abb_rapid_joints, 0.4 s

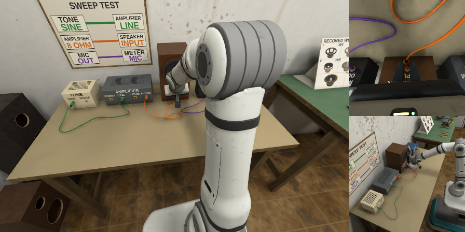R joints -1 12 114 -24 19 26, 630 -25 875, 58 -13 -81, 11 99 -8, 14. Torso joints 294. Base. Camera 4 131 1331, 71 -17 -68, -23 -97 0
MoveAbsJ [-0.5,12.5,114.5,-24.5,19.2,26.1], vmax, fine, tool0;
g_MoveTo 13.5;
Set_torso [294.2];
Set_base [0.0,0.0,0.0];

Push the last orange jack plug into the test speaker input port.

MoveAbsJ [-0.2,15.1,111.0,-22.6,19.8,23.8], vmax, fine, tool0;
g_MoveTo 0.0;
Set_base [-0.1,0.0,0.0];
